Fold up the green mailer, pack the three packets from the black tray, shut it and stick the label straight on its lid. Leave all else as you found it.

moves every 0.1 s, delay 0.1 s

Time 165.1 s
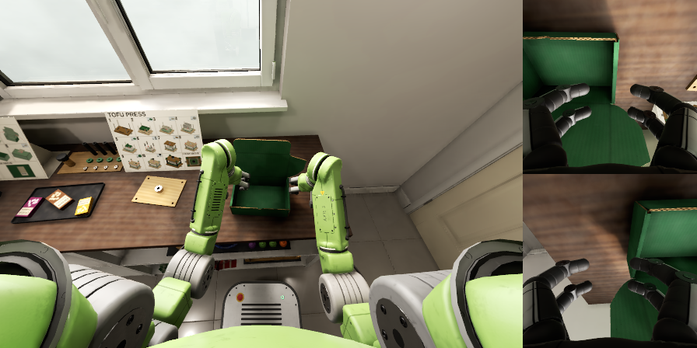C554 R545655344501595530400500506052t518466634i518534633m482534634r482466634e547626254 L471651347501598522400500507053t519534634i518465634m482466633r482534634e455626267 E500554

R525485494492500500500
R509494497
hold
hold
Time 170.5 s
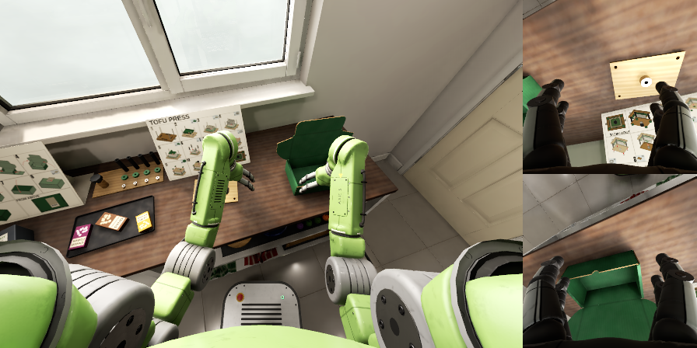C554 R557649342502598518400501506126t518426646i518574646m482574647r482426647e551619260 L472649347501598518400500507126t519574647i518426647m482426646r482574646e457623269 E500554

hold
hold
hold
hold
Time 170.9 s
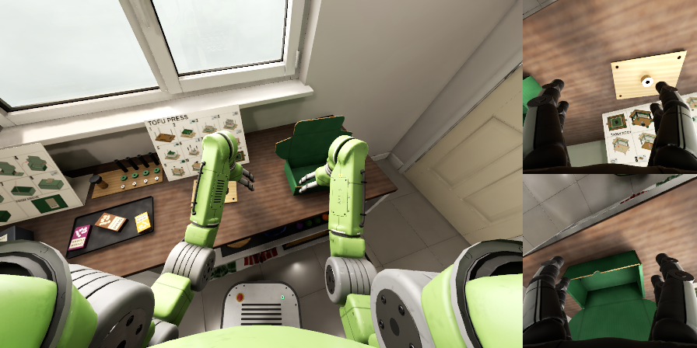C554 R556649341501598518400500506126t518426646i518574646m482574647r482426647e549618260 L471649347501598518400499507126t519574647i518426647m482426646r482574646e455623269 E500554

hold
hold
hold
hold
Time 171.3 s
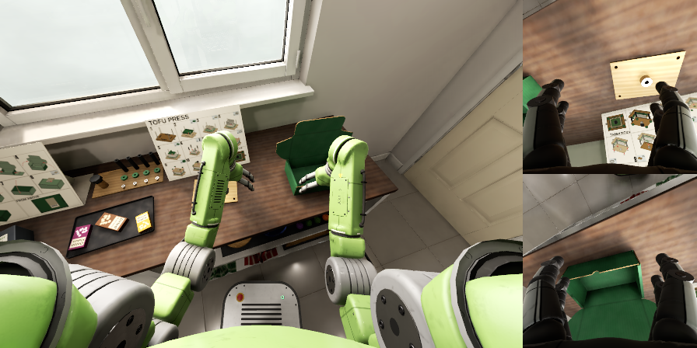C554 R556649341501598518400500506126t518426646i518574646m482574647r482426647e549619260 L471649347501598518400500507126t519574647i518426647m482426646r482574646e455623269 E500554

R500505499e500505501 L500505499e500505501
R499513499e500514501 L499513499e500514501
R499520499e500521501 L499520499e500521501
R500522499e500523501 L500522499e500522501
